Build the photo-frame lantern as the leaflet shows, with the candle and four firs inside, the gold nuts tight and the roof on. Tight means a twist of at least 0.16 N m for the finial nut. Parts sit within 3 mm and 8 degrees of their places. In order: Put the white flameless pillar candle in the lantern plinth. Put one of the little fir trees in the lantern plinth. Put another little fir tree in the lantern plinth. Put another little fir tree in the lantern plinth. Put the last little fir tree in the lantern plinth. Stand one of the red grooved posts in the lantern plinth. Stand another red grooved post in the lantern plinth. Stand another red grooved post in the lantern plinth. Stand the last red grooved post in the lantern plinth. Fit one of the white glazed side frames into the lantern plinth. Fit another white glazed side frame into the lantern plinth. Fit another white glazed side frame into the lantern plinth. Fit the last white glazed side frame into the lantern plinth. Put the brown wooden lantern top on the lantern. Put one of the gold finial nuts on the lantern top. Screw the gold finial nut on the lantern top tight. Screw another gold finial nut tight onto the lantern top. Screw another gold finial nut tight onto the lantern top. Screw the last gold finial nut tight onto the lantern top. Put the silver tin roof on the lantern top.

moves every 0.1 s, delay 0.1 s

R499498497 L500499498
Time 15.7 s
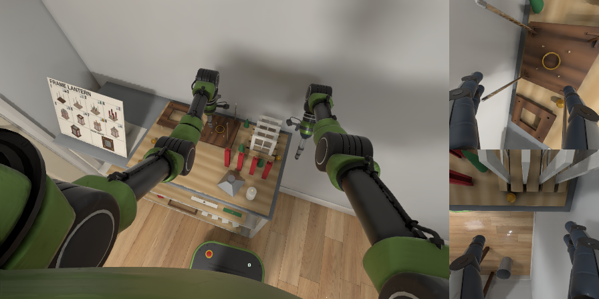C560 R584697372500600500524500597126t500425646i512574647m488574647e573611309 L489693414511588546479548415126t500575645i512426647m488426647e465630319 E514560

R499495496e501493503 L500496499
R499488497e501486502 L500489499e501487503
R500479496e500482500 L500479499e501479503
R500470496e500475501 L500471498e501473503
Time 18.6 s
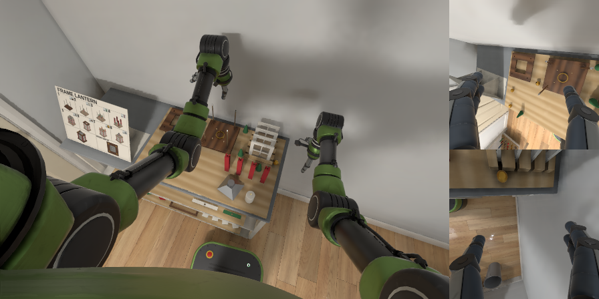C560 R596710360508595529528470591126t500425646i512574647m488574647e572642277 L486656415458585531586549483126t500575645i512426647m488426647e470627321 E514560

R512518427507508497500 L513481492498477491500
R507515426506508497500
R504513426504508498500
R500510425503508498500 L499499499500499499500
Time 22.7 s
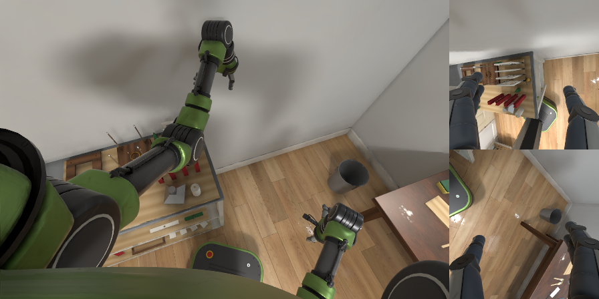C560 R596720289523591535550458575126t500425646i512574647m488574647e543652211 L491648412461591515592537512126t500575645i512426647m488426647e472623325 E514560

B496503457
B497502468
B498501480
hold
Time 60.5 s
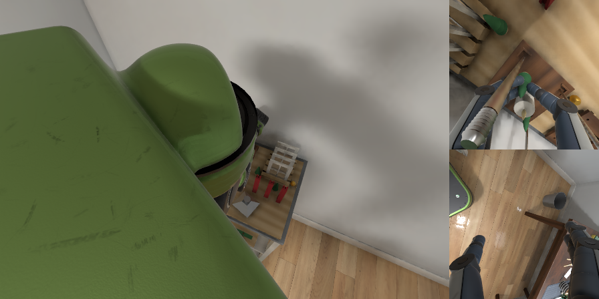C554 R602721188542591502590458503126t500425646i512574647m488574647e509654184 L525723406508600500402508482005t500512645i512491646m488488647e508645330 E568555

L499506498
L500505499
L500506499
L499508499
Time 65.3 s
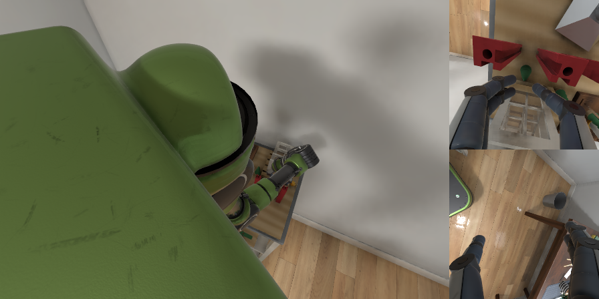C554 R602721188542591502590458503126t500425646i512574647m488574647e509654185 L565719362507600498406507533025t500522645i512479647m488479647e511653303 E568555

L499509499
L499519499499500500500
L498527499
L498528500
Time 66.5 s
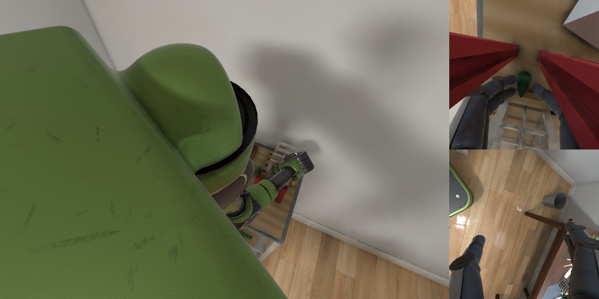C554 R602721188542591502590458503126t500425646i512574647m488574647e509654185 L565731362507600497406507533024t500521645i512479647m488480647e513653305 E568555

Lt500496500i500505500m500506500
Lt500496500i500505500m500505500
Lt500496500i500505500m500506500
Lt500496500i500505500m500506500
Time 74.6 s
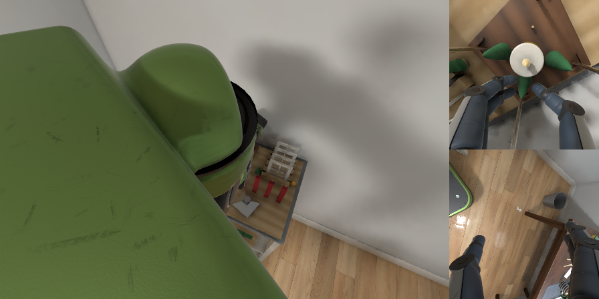C554 R602721188542591502590458503126t500425646i512574647m488574647e509654184 L532727422504600493462508592026t500522646i512479647m488479647e508644332 E568555

L500472498
L501461495
L505456487499500501500
L510455473
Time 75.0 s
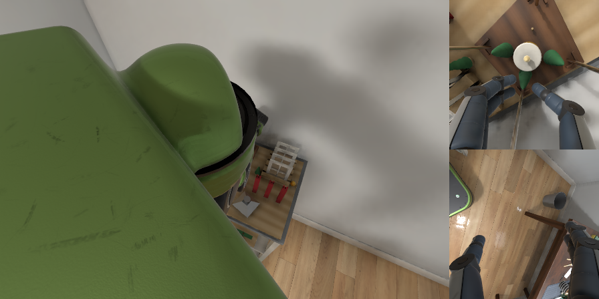C554 R602721188542591502590458503126t500425646i512574647m488574647e509654184 L532721421504600494462507592026t500522646i512479647m488479647e507645329 E568555

L515463458
L517477446499501500500
L517491438
L516503436500502500500
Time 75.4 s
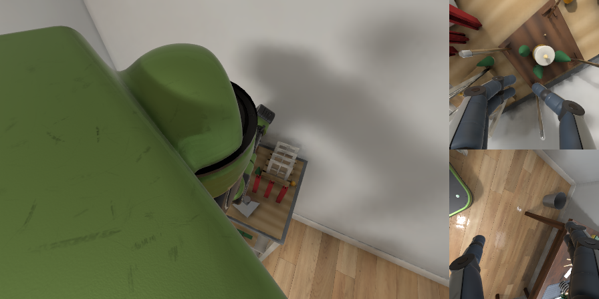C554 R602721188542591502590458503126t500425646i512574647m488574647e509654184 L536709411503600493462508592026t500522646i512479647m488479647e506650320 E568555

L515511440
L516518449501500499500
L515523461
L513527472500499500500
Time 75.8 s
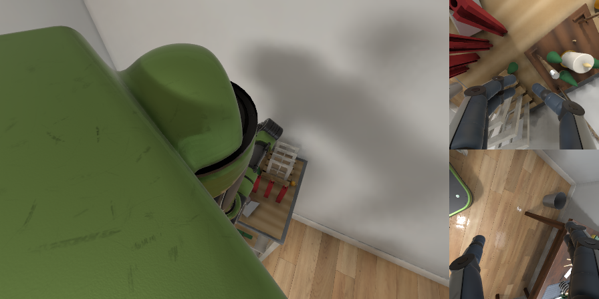C554 R602721188542591502590458503126t500425646i512574647m488574647e509654185 L542711393503600494464507593026t500522646i512479647m488479647e502654306 E568555

L509524483
hold
L501507496500499500500
hold
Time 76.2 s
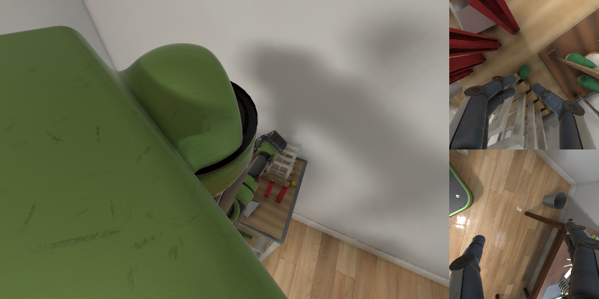C554 R602721188542591502590458503126t500425646i512574647m488574647e509654185 L545719386502600494463507593026t500522646i512479647m488479647e502655302 E568555

hold
hold
L499509499
L499519500
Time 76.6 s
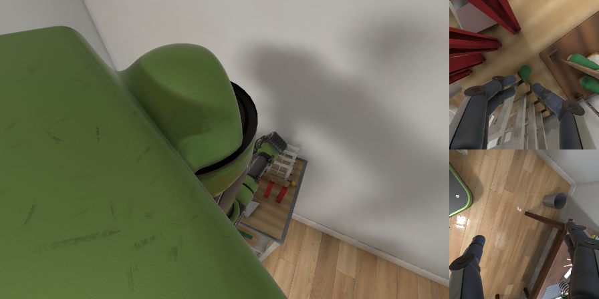C554 R602721188542591502590458503126t500425646i512574647m488574647e509654185 L545719386503600494462507592026t500522646i512479647m488479647e502655302 E568555

L499527500
L499528500
L499524499
L499519499
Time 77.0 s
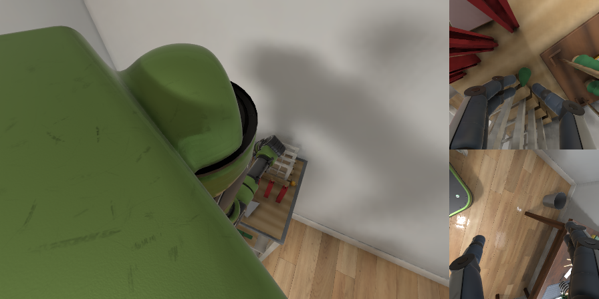C554 R602721188542591502590458503126t500425646i512574647m488574647e509654185 L545726386503600494462507592026t500522646i512479647m488479647e502655303 E568555

L499511499
hold
L499501499
Lt500495500i500505500m500504500
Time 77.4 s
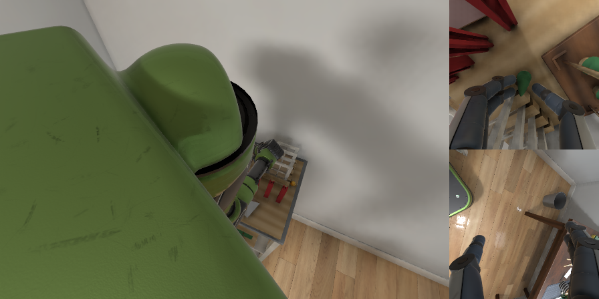C554 R602721188542591502590458503126t500425646i512574647m488574647e509654185 L545731386503600494462507592026t500522646i512479647m488479647e503655304 E568555

Lt500494500m500505500
Li500505500
Lt500494500i500506500m500505500
Lt500494500i500506500m500505500
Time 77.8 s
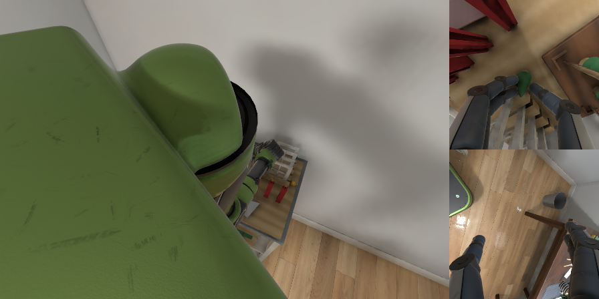C554 R602721188542591502590458503126t500425646i512574647m488574647e509654185 L545731386503600494462507592017t500517646i512483647m488483647e503655304 E568555

Lt500494500i500506500m500505500
Lt500497500i500506500m500505500
Lt500497498i500502499m500502499
Lt500493496i500505497m500505497
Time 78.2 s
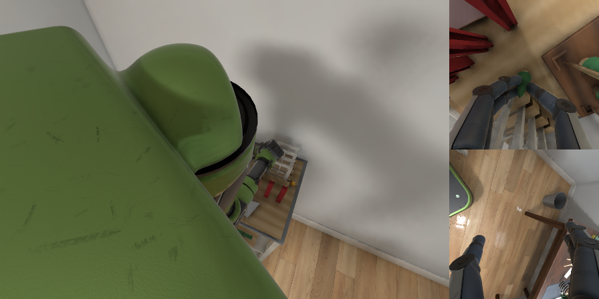C554 R602721188542591502590458503126t500425646i512574647m488574647e509654185 L545731386503600494462507592008t500513646i512488647m488486647e503655304 E568555

Lt500488494i500507496m500507496
Lm500508497
Lt500490496
Lm500509497
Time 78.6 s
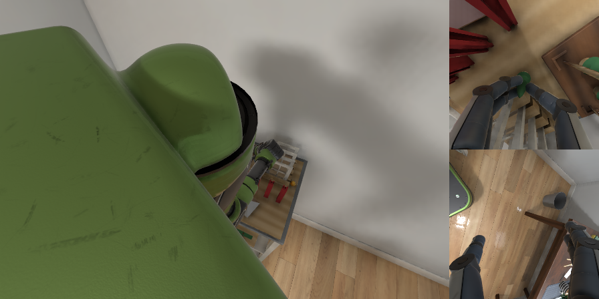C554 R602721188542591502590458503126t500425646i512574647m488574647e509654185 L545731386503600494462507592006t500511645i512489646m488486646e503655304 E568555

hold
Lt500491497
hold
hold
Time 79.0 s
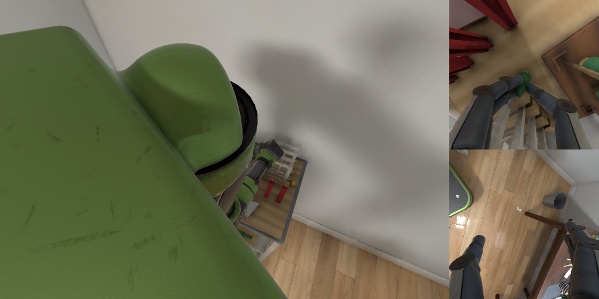C554 R602721188542591502590458503126t500425646i512574647m488574647e509654185 L545731386503600494462507592005t500510645i512489646m488486646e503655304 E568555

hold
hold
L499500500
hold
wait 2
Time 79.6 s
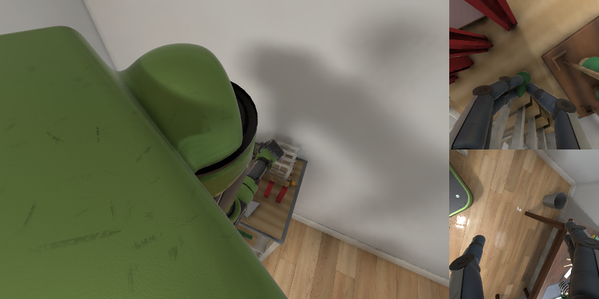C554 R602721188542591502590458503126t500425646i512574647m488574647e509654185 L545731386503600494462507592005t500510645i512489646m488486646e503655304 E568555

L499490500
L499480500
L499466501500501500500
L498455503
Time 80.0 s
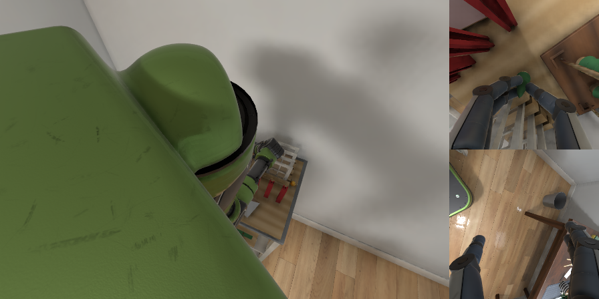C554 R602721188542591502590458503126t500425646i512574647m488574647e509654184 L545728386503600494462507592005t500510645i512489646m488486646e502655303 E568555

L496445507499502500500
L494438513499503500500
L492436521499504500500
L490439530500504500500
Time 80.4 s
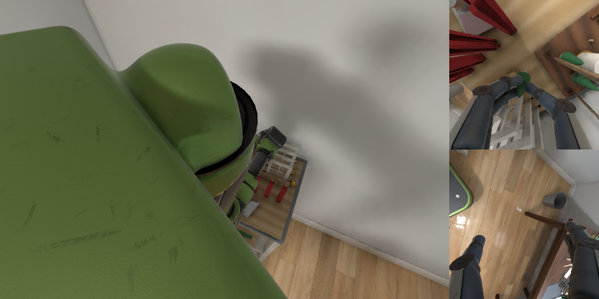C554 R602721188542591502590458503126t500425646i512574647m488574647e509654185 L544711389503600493464507593005t500510645i512489646m488486646e502655303 E568555

L485448541500505500500
L477460549500506500500
L465475551500507500500
L453489547500507500500
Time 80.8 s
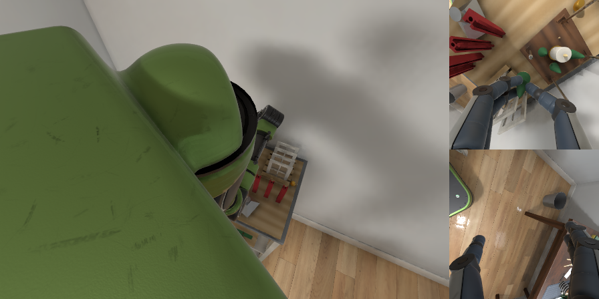C554 R602721188542591502590458503126t500425646i512574647m488574647e509654185 L539696402502600493469507595005t500510645i512489646m488486646e504653311 E568555

L443503536501507500500t500492496m500510496
L439514525501507500500
L442526513501506501500
L450534506501505501500
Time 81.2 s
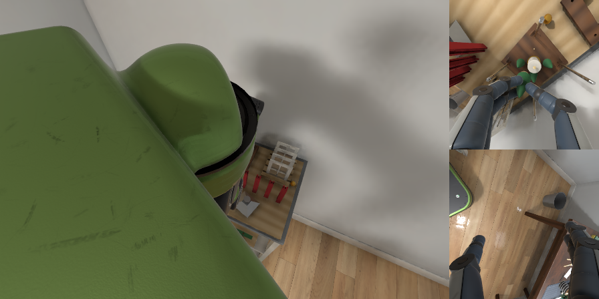C554 R602721188542591502590457503126t500425646i512574647m488574647e509654184 L522697413502600493477508597005t500510645i512489646m488486646e502651318 E568555

L463538501501504500500
L475538500501503500500
L485534499
L493528499
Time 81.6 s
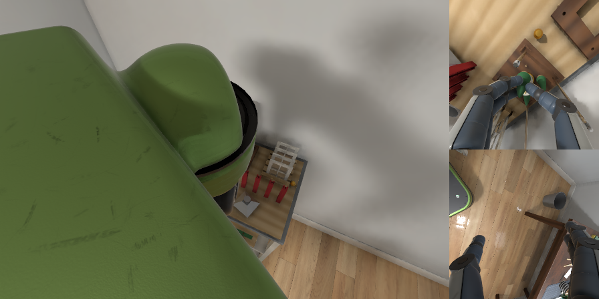C554 R603721188542591502590458503126t500425646i512574647m488574647e509654185 L511709415501600493481507598005t500510645i512489646m488486646e498652317 E568555

L496518499
hold
hold
hold
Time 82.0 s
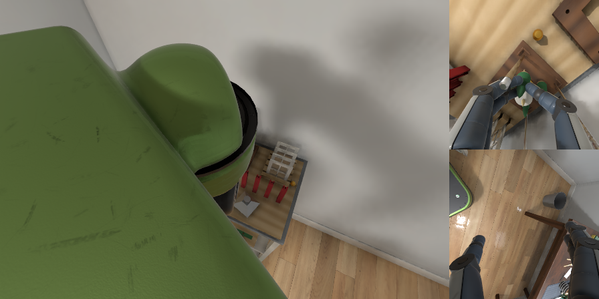C554 R603721188542591502590458503126t500425646i512574647m488574647e509654184 L510715415501600493482507598005t500510645i512489646m488486646e497652316 E568555

hold
L500506499
L500512499500501499500
L500518498499501499500
L500519498
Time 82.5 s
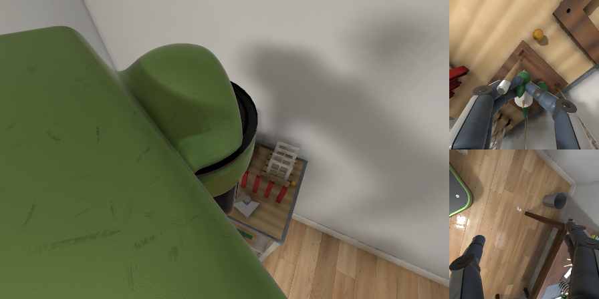C554 R603721188542591502590458503126t500425646i512574647m488574647e509654184 L510716415501600493482507598005t500510645i512489646m488486646e497652316 E568555

L499517498499500500500
L499514498
L499510499
L500507499
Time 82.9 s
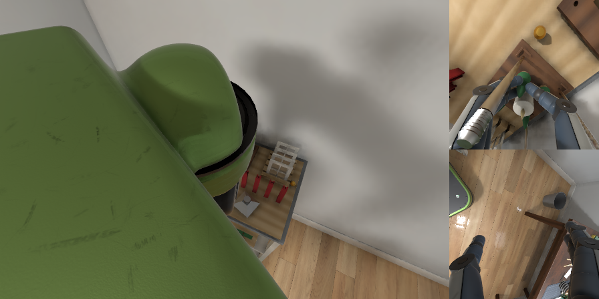C554 R603721188542591502590458503126t500425646i512574647m488574647e509654184 L510722414502600492482508598005t500510645i512489646m488486646e497652317 E568555

L500505499
L500505499
L499507499t500492497i500505498m500511495
L499508499
